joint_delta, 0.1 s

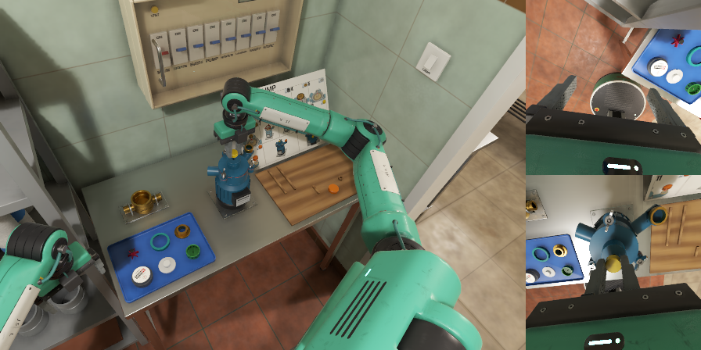R joints 80 57 -67 95 -94 105 -126, 609 -378 246, 0 1 -100, -30 -95 -1, 23. L joints 86 36 -82 97 -93 96 -119, 608 156 205, 0 0 -100, 0 -100 0, 110. Torso joints 635. Base. Camera 155 158 996, 34 -54 -77, -78 -62 9

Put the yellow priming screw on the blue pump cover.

R495502499501498495499477 B500500500
